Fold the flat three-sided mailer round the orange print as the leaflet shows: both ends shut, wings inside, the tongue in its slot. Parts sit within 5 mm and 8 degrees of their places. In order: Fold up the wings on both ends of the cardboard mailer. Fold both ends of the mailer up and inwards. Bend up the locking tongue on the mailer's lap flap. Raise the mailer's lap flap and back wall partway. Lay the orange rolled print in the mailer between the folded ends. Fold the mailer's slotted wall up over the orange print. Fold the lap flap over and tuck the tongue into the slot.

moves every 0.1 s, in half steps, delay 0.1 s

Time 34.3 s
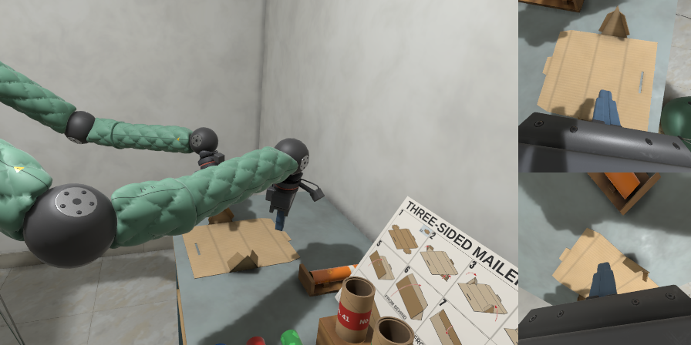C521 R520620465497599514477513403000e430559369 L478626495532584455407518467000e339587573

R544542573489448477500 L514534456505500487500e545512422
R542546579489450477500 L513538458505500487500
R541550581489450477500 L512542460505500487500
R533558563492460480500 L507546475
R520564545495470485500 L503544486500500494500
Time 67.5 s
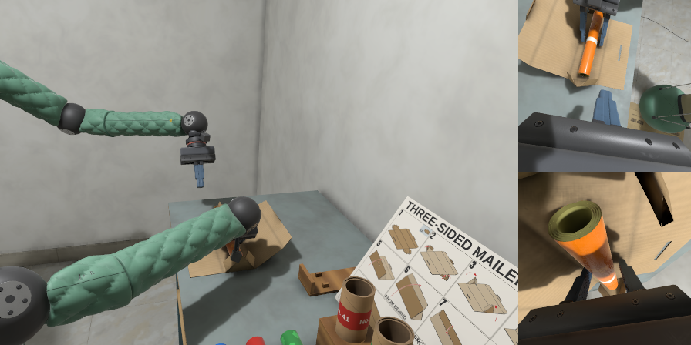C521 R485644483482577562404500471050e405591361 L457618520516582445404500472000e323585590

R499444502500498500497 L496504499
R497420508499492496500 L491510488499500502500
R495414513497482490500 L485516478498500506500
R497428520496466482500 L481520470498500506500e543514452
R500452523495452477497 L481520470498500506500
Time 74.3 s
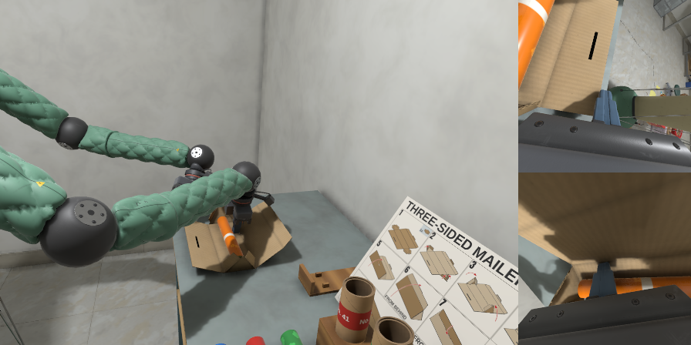C521 R488646501488597524526526407000e423576390 L446637496482574435414457475000e332593572

L501516503504498482500
L494528500510498467500
L490534499512498460500
L488532498510500459500
L490530499510500459500
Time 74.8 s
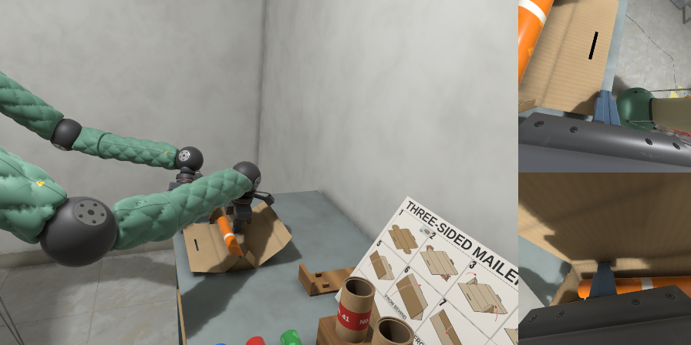C521 R488646501489597524526526407000e423576390 L445642496498580440407477472000e325596575

L490530499511500464500
L497520501507500473500
L506508502504500482500
L509498505502500488500
L507488505503500486500
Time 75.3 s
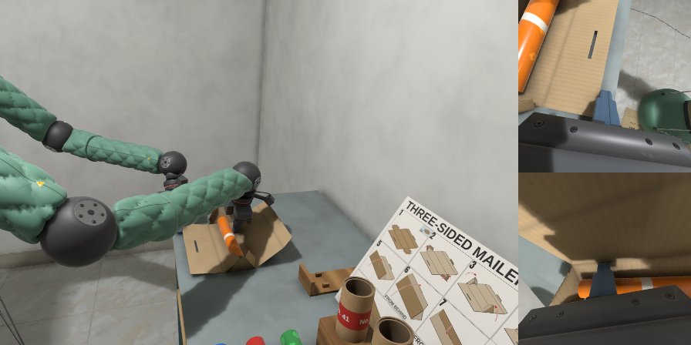C521 R488646501489596524526526407000e423576390 L444646495518582445404502472000e315599579

L509478505504498482500
L511470506507498479500
L514466507506500477500
L516466508506500477500e524500479
L522470510505500479500
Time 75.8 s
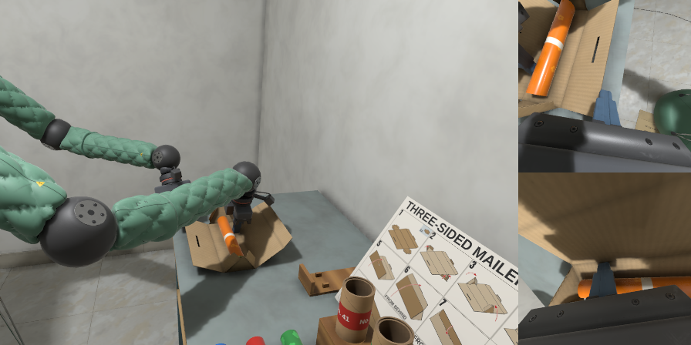C521 R488646501489596524526526407000e423576390 L447639496531580449406519472000e312599582

L529472513505498479500
L538474513505498479500
L543480515505500480500
L551488518506500477500
L550498520509498476500
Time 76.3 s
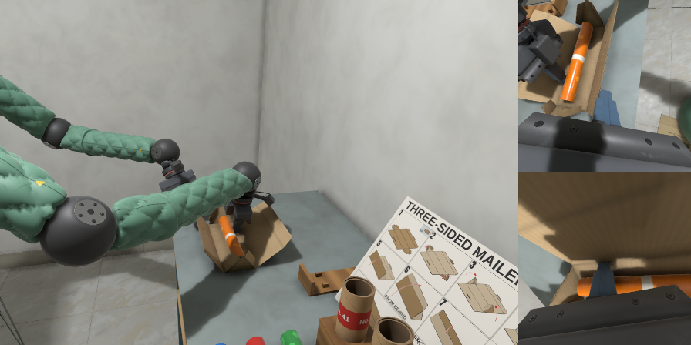C521 R488646501489596524526526407000e423575390 L455631499546576453411538474000e312598583

L547506517507498479500
L541512515503500486500
L536520513
L530522511
L523524508
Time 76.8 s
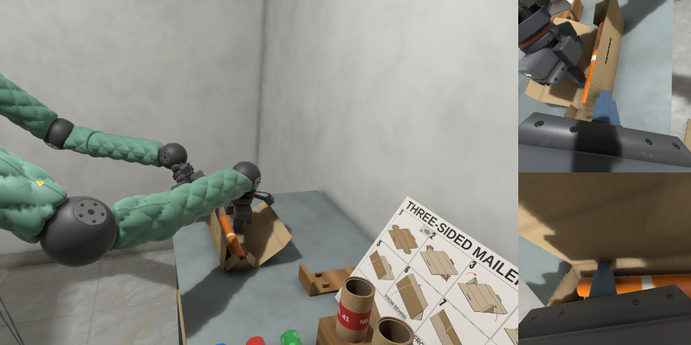C521 R488646501489596524526526407000e423575390 L467633502556571456417550475000e317597580

L516526508
L509526505
L507522505
hold
hold
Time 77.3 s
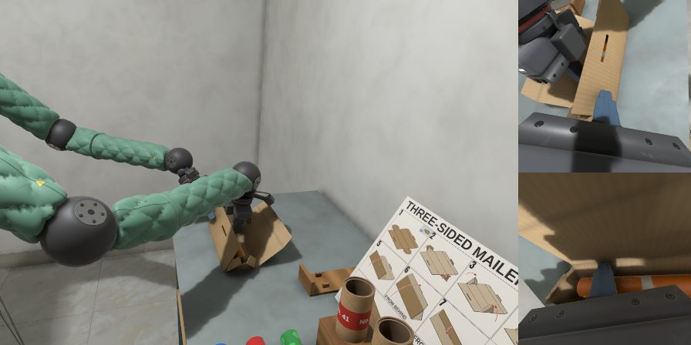C521 R488646501489596524526526407000e423575390 L470637503556570456417550475000e319597579

hold
R496518501 L497510501
R496502501 L497512501
R497480501e499500478 L497514501
R499458502500502500500e502494477
R501442504502514505500e504490476 L492508499
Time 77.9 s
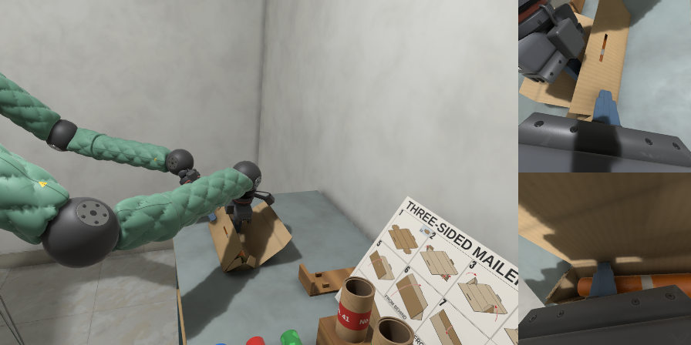C521 R488645501488597523526525407000e423575389 L471638503556570456417550475000e319598578

R502440505502526511500e505490480
R506444506503534516500e503494486 L494508500
R509450510503536516500 L497510501
R511462512503536516500
R514468514503536516500
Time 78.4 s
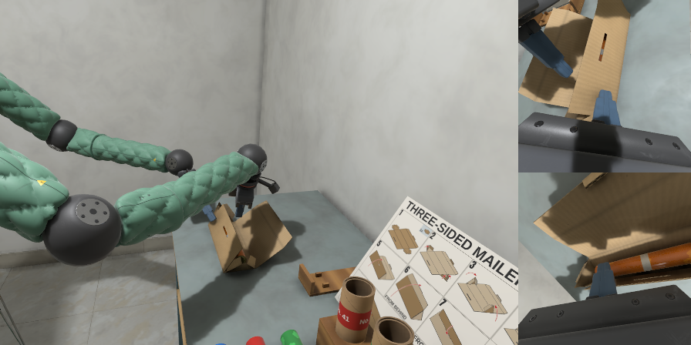C521 R490631502485595528502529404000e425573387 L470638503556570456417550475000e318598579

R518474515504534514500 L496510501
R522478516505536515500
R524482517505536515500
R526486518503536516500
R525488519503536516500
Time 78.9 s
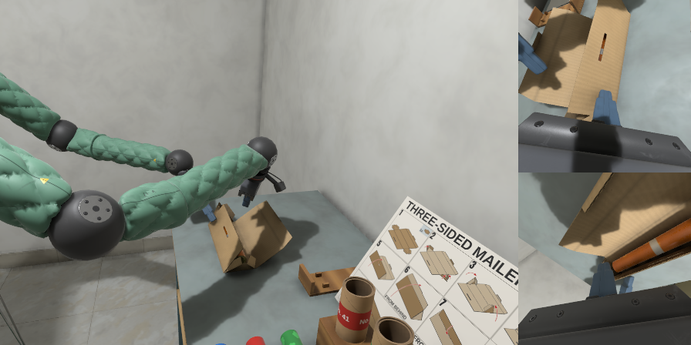C521 R496624506483591537468531410000e425572390 L470639503556570456417550475000e318598579

R526490522504536514500
R529492521504536514500
R527490520504534514500
R529490521504536514500e498504518
R527492520504536514500
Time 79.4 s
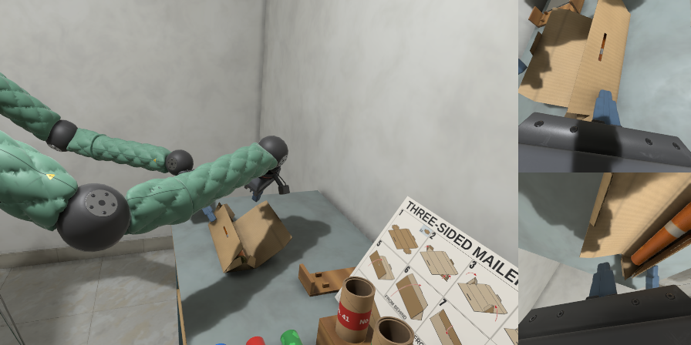C521 R503621511483587546437526427000e426572396 L470639503556570456417550475000e318598579

R527494518504536514500
R529492519504534514500
R529492521504534514500
R529494521504534514500
R526498518504534514500
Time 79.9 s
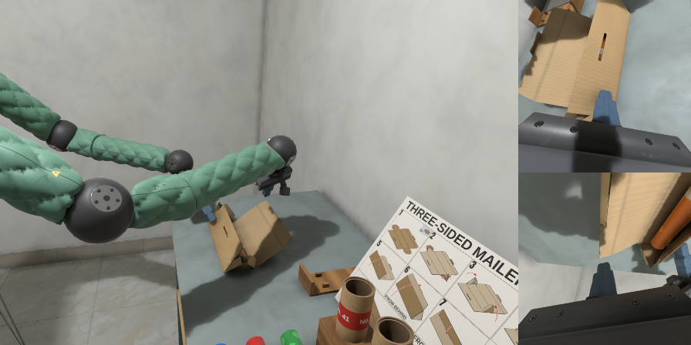C521 R512618516488583554413517454000e426571403 L470639503556570456417550475000e318598579

R522502514502530511500
R514514509502520507500
R506522506501510504500
R501520503
R499508502
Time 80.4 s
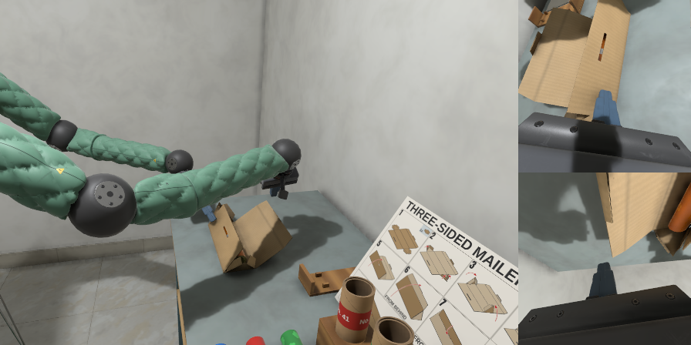C521 R517621519492582557405511471000e425572406 L470639503556570456417550475000e318598579

hold
hold
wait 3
R497502501
hold
hold
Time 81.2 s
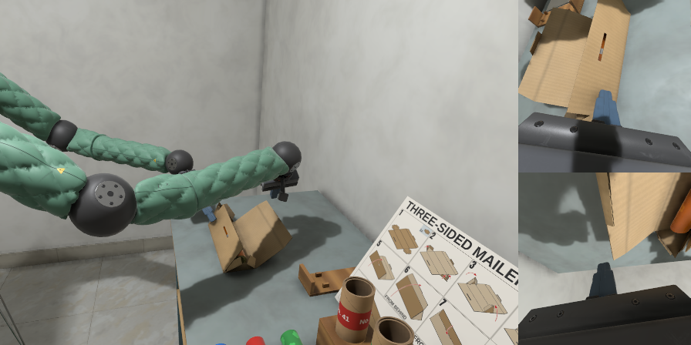C521 R517622519492581557405511472000e425572407 L470639503556570456417550475000e318598579

hold
R498520499500502500500
R498538499 L494506500
R490532499
R482506498
R477490494497500501500
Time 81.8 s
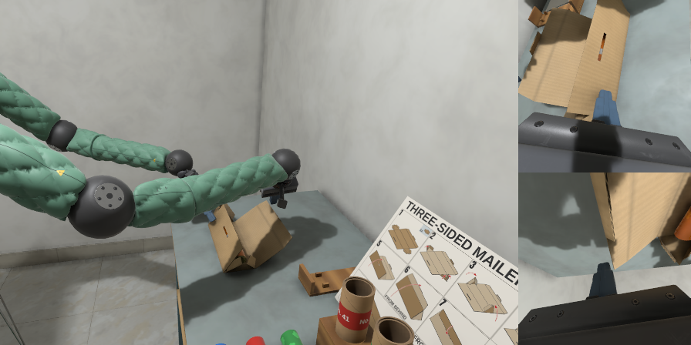C521 R516627519492581558404511472000e424574406 L470639503556570456417550475000e318598579

R475482493
R473478493499500504500
R467476490e494512470
R459474490499500504500
R455474488498500506518
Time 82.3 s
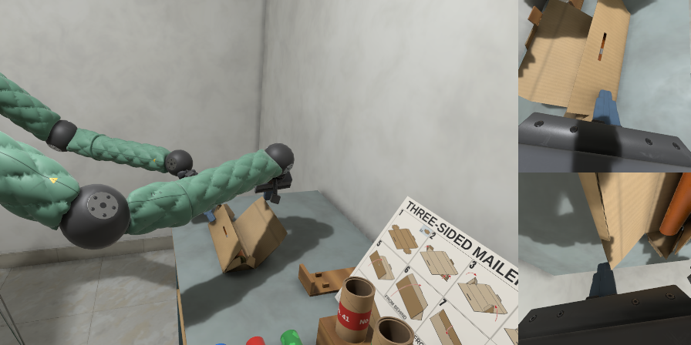C521 R511622517491581557404509473000e423575401 L470639503556570456417550475000e318598579

R455476488497498509500
R457478491495498513532
R455482490494500517500
R453488490494500517500 L497506501
R448496486493500519500
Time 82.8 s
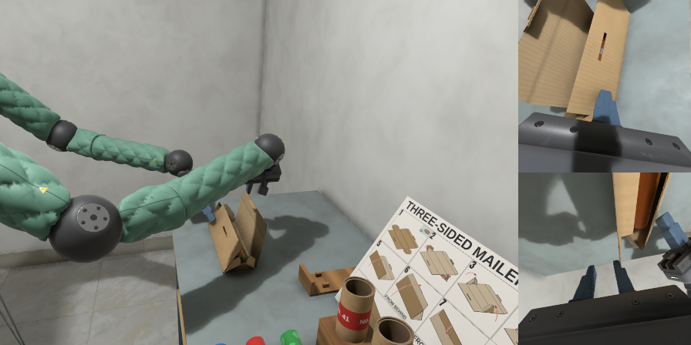C521 R500616514484582555404500473032e422577394 L470639503556570456417550475000e318598579

R443502486495498520500
R441510486495498513500
R445514487497500508500e479526463
R452516487499500504500
R457518489
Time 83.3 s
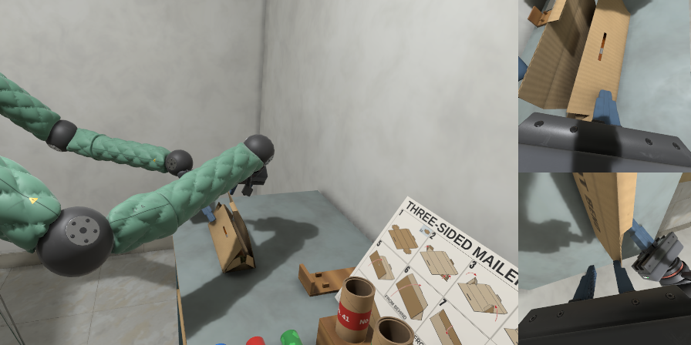C521 R487617510474581552405487473032e419581389 L470639503556570456417550475000e318598579

R470516494
R480514497
R484516498
R485518499 L496508501
R487522500
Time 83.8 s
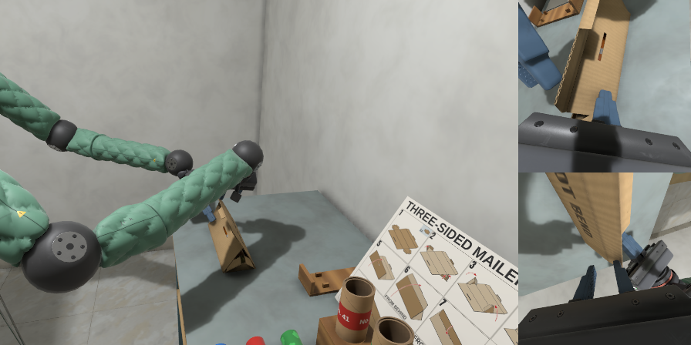C521 R480620508474581552405487473032e416585384 L470639503556570456417550475000e318598579

R490528499
R490530499
R490530499
R492528499
R494526500 L496508501
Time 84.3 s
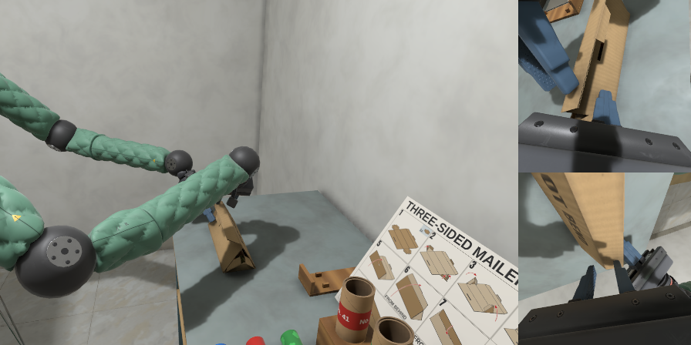C521 R478624507473581552405486472033e414587383 L470639503556570456417550475000e318598578

R496520501
R496514501
hold
hold
hold
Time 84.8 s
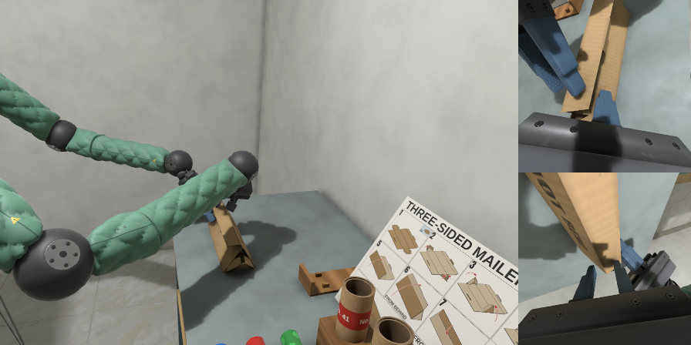C521 R477627507473581552405486473032e414587383 L470639503556570456417550475000e318598579

R496510501 L496506501
R496514501 L494506500
R496516501
R497518501
R499520502
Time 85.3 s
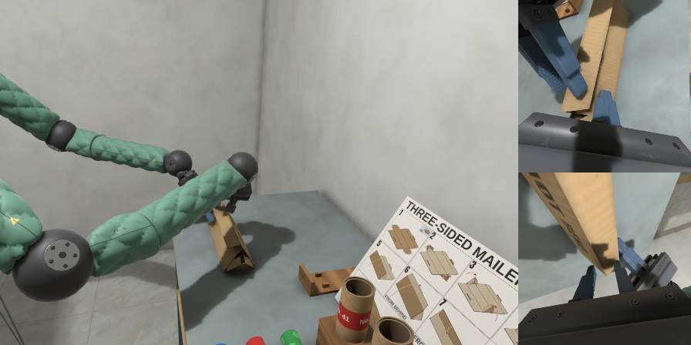C521 R477628507473581552405486473033e413588383 L469639503556570456417550475000e318598579

R501520503498500499491
R499518502
R499514502499500497490
R499514502
R499516502
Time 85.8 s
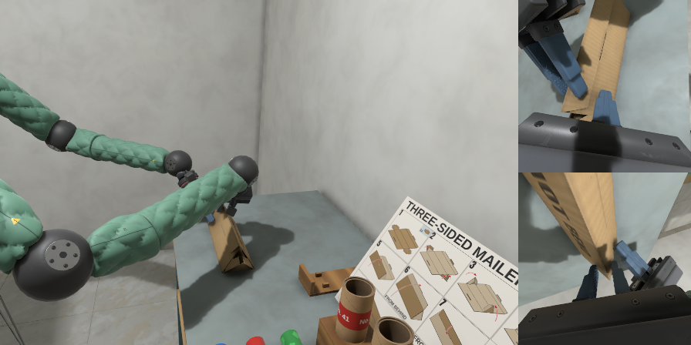C521 R478630507473581552405486473025e413588383 L469639503556570456417550475000e318598579

L497506501
hold
R499516502
hold
hold
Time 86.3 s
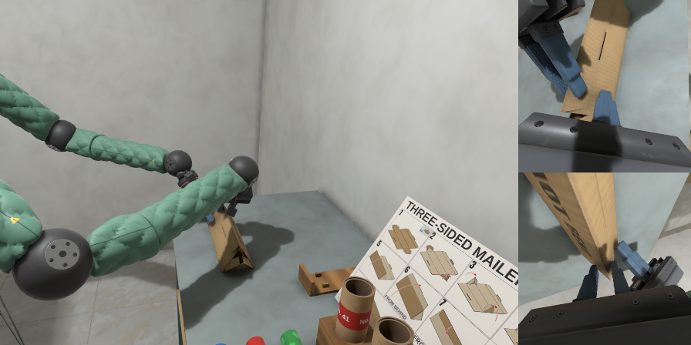C521 R478630507473581552405486473024e413588384 L469639503556570456417550475000e318598578

hold
R498500499498500499513 L487502506
R499482496498500499516 L476496513501498504500
R503446480 L465492526500498511500
R508418458e511476446 L462486535498500516500
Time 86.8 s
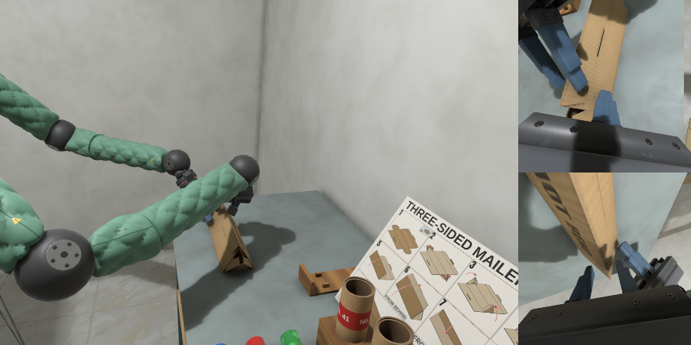C521 R479626506473581552405486473040e414587381 L466639505554572457416547475000e315598581

R517428429498500495500e506476428 L465490539498500518500
R522458408496500492500e500480415 L471494539500500519500
R526486397494500492500 L483500536499498521500
R528500391494498492500 L492500540499498521500
R527506393495498490500 L499500538499500521500
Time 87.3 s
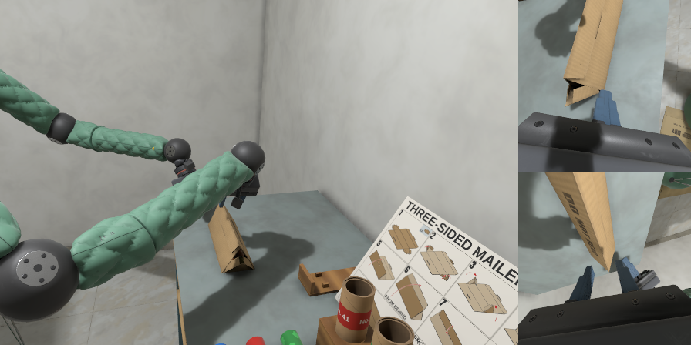C521 R484616485478584550404491473040e415582367 L460636514542580457410533473000e314594587

R527508393495498490500 L500500536498500518500
R529506389495500490500 L504500536498500518500
R528506391495500490489e478482420 L505502534499498521500
R527510393494500492500e477484428 L505500534499498521500
R527518395496498494468e477484434 L507500534500500519500
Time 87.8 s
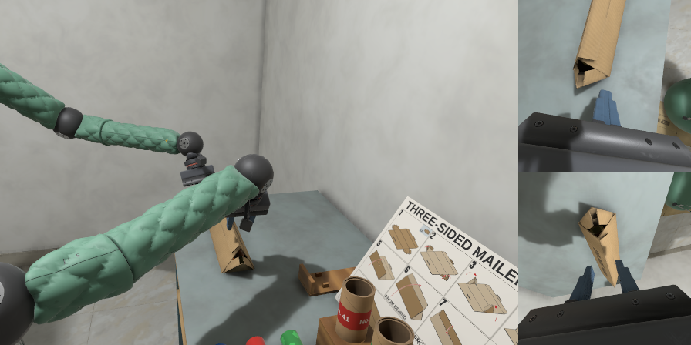C521 R492617456486587547404499473039e412576346 L462636523528585456405516472000e320588588

R528526397e478488443 L511502534500500519500
R525540405498500499492 L516502533500498519500
R514560441 L523506525498498516500
R503572480 L528508516499500510500
R496570505 L527508508500500506500
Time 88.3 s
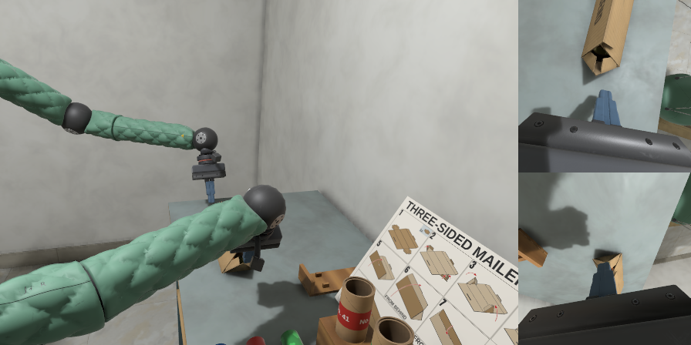C521 R498628435487588545404500472000e406574333 L466636530514588455404501472000e329583587

R496552511 L521508505
R495526509 L513504500
R496508505
R497500501
hold
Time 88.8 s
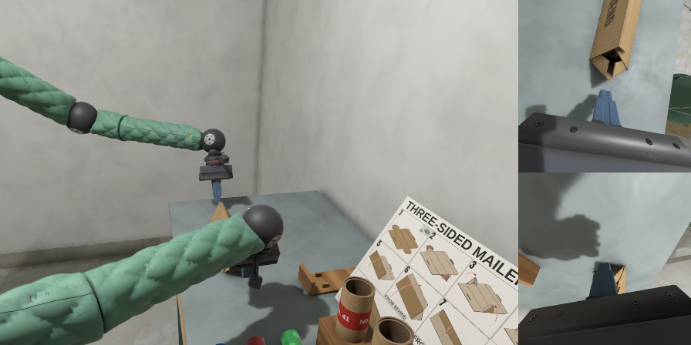C521 R498637436487588545404500473000e405577334 L471637531513589456404500472000e335581583

hold
hold
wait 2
R499498504
L496502501
hold
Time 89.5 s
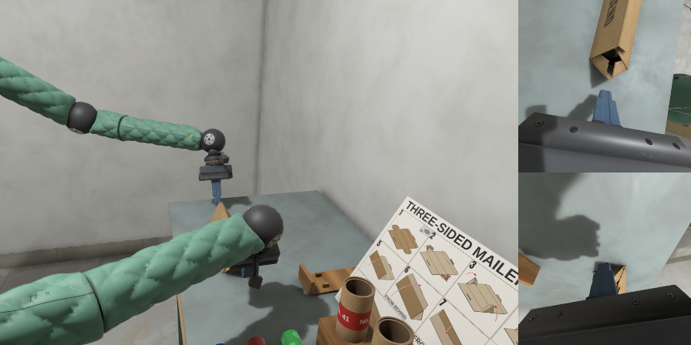C521 R498637436487588545404500473000e405577335 L470637531513589456404500472000e335581583

hold
hold
R479504499 L481504493498502499500e527506465
R456508497 L463508485
R434512502 L447514469
R423514513 L445516451499502497500
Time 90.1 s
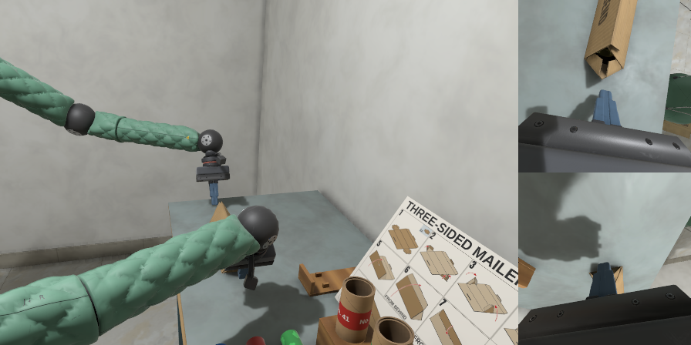C521 R494638435487588545404500473000e403577332 L467638529513588455404500472000e332584584

R428520536 L460522433
R443522560e483532517 L484522426
R459524579e494538540 L505522419
R474522580 L518520426
R502512560 L532512456
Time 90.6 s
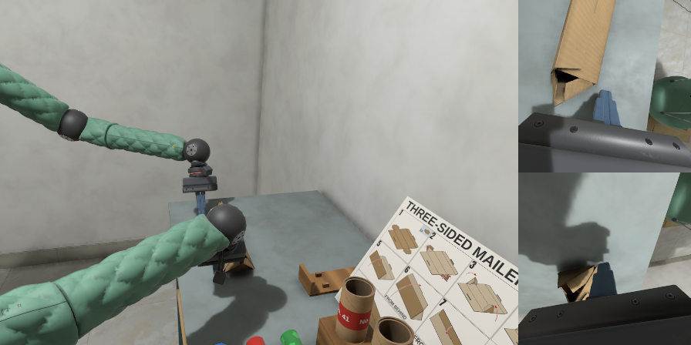C521 R478642446487588545404500473000e398583332 L460643512513588455404500473000e329589581

R526504535500502500500 L538504488
R523500512 L526500505
R506500502 L504500506
R497494480 L486498521
R500488458 L479492541
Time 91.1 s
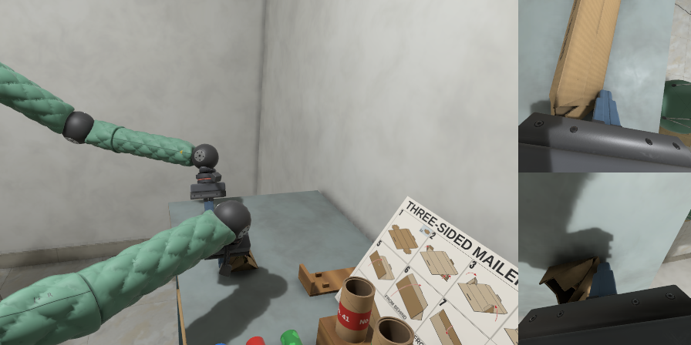C521 R481644454487588545404500473000e401585340 L467644507513588455404500473000e335588576

R518484436 L482486568e518488496
R539480425 L494482589e525480496
R563478435 L519480590e548470485
R575478457 L540480578e571462472
R566484481 L546484555e580466460
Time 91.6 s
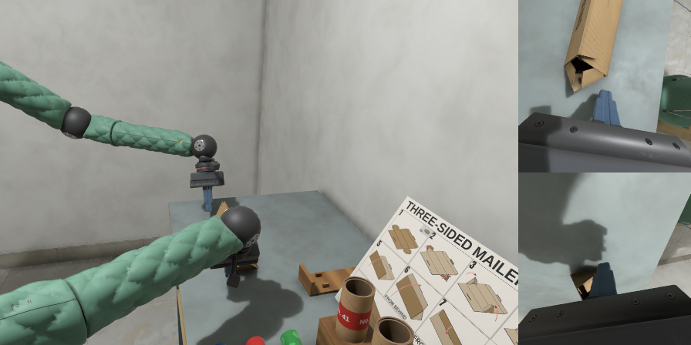C521 R491639437488588545404500473000e403578333 L467639526513588455404500473000e333584583

R544490495 L536490530
R523494502 L519494513
hold
hold
R497498501
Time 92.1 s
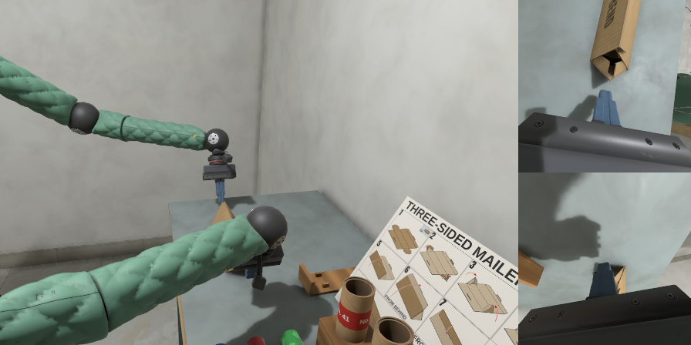C521 R500637436487588545404500473000e406577336 L473637531513588455404500473000e337581582

hold
hold
hold
hold
R494498517 L503502486
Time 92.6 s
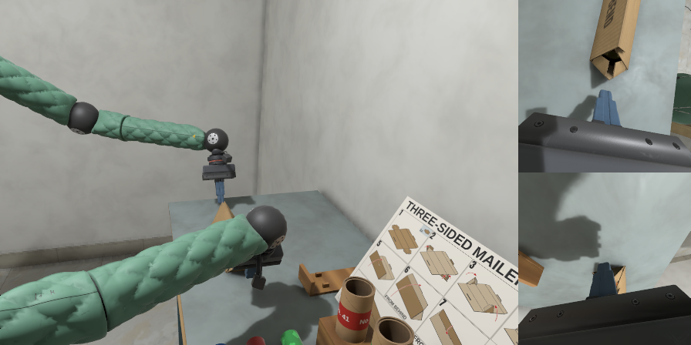C521 R500637436487588545404500473000e406577336 L473637531513588455404500473000e337581582

R490498533 L510502472499500502500
R490500541 L512504462
R490502541 L510504465
R489502536 L507504469
R489502532 L506502472
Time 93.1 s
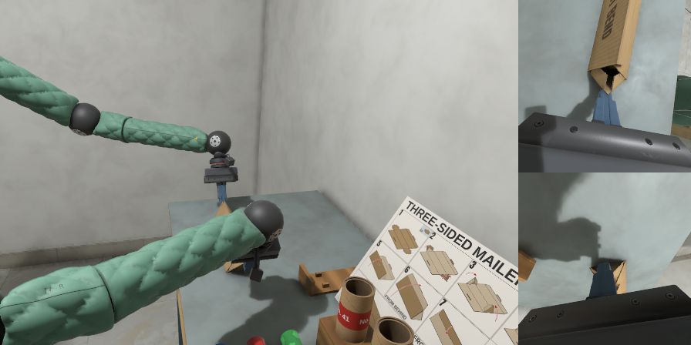C521 R498637444487588545404500473000e407579341 L476638524512588455404499473000e341581577

R490500528 L504502476
R491500524 L504502478
R493500521 L502502482
R493502514 L500502487
R495500509 L500502494
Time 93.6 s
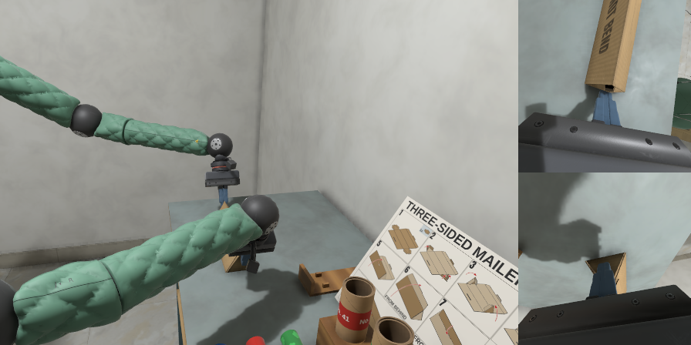C521 R496638450488588545404500473000e408580344 L477638518512588455404499473000e343581575

hold
hold
hold
R502492482500500500510 L492492523498500499510
R508478460500500500532e494494481 L485480543498502499532
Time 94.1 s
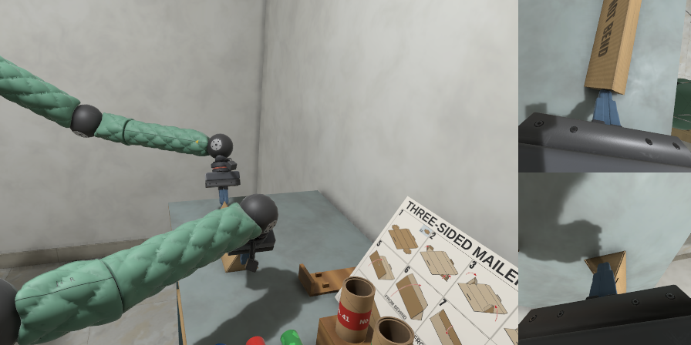C521 R496638450488588545404500473000e408580344 L478638517512588455404499473000e343581575

R510454455504500501500 L484458550496500499500
R505436468508500503540 L487440536492500497540
R505426474508500503536 L489430530491500497538e529482489
R504430482508500503529 L492432523491500497530
R502444488508500503500 L494448517492500499500
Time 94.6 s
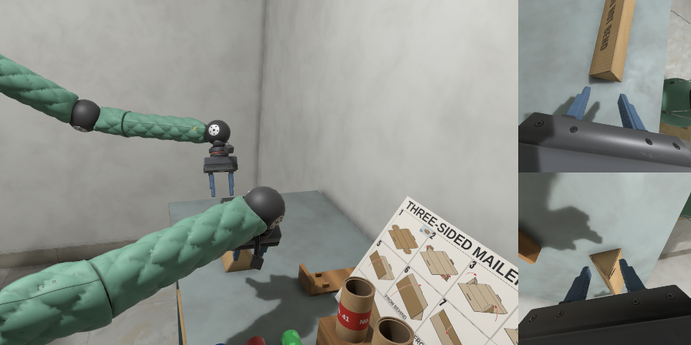C521 R498626441487586549404500474060e407576336 L475626527514586451404500474059e339579582

R501464492 L496466511494500500500
R499484497 L495484507
L497496503
hold
hold
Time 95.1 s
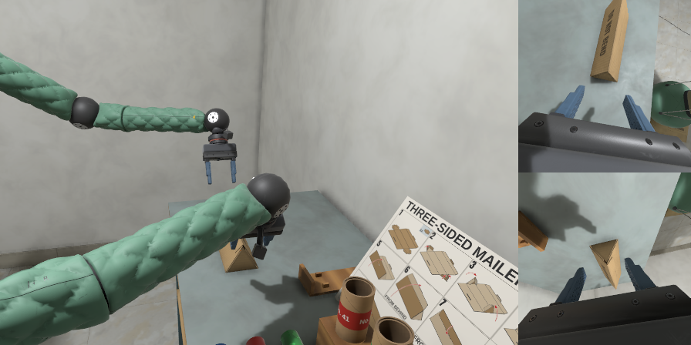C521 R499617439486584552404500474071e407573334 L474617529514584447404500474070e337577585

hold
hold
hold
hold
hold
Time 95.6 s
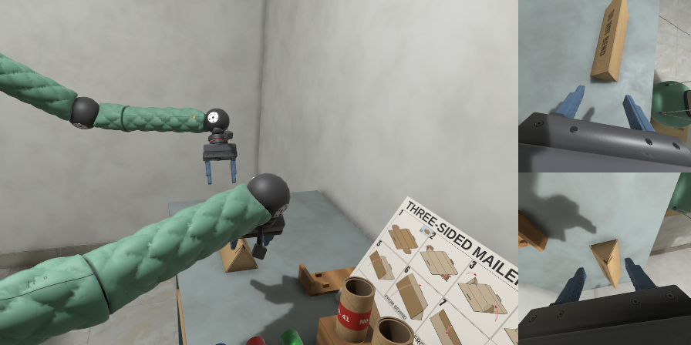C521 R499617439486584552404500474071e407573333 L474617529514584447404500474070e337577585

hold
hold
hold
hold
hold
